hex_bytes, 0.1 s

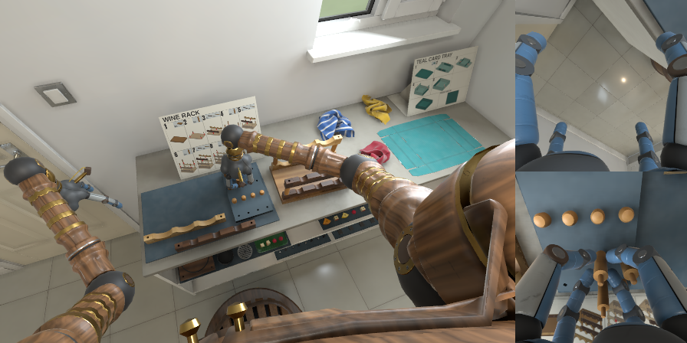R -82 875 534, 0 100 -1, -87 1 50, 28, tips 0 -24 179, 24 0 179, 0 24 179, -24 0 179. L -638 818 356, 0 100 0, 95 0 30, 195, tips 0 110 179, 110 0 179, 0 -110 179, -110 0 179. Base. Head -18 56. Camera 943, 0 83 55, 100 0 0

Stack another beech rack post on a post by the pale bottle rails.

7FE800806800800800E748008118017F28008018007F2801814800802800800800800800800000800800800800800800800800800800800800800800800800800
